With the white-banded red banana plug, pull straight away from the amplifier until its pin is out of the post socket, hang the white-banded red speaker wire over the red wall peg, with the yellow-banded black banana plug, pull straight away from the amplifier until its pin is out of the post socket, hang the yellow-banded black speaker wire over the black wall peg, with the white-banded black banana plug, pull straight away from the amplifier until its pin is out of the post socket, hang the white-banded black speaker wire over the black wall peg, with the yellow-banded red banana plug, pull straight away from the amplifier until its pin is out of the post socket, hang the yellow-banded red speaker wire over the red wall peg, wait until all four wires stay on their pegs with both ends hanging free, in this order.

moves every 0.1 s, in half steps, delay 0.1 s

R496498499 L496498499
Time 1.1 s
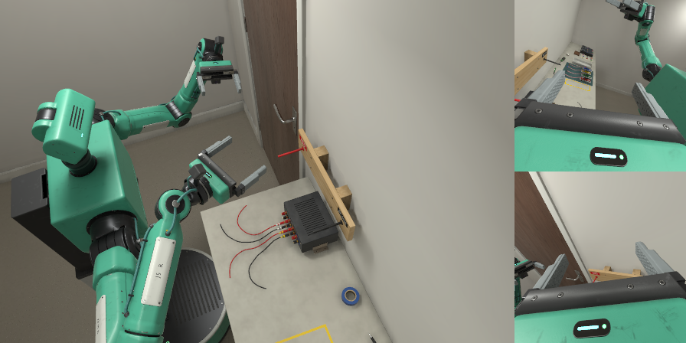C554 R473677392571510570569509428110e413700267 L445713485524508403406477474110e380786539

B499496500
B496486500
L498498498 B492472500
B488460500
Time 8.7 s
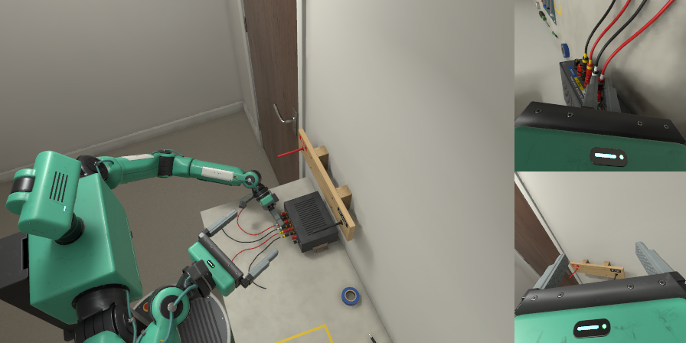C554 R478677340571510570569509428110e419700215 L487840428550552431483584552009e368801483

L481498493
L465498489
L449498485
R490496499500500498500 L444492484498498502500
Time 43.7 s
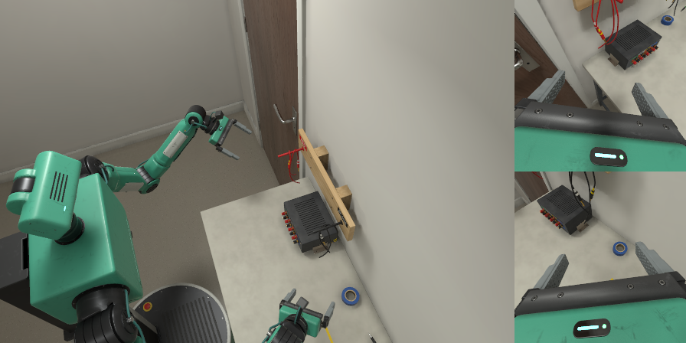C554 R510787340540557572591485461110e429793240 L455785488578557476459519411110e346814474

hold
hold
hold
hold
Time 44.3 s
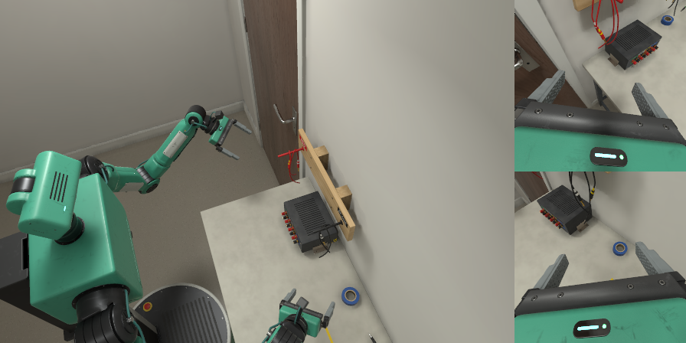C554 R510787340540557572591485461110e429793240 L455785488578557476459519411110e346814474

done
